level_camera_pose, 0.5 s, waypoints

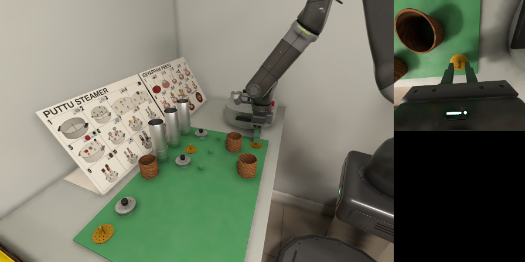R 223 426 657, 0 100 0, 40 0 92, 26. Base. Camera 468, -2 50 86, 100 4 0
R556606414500600500540500592026 B500500500

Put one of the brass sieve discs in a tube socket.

R556610414
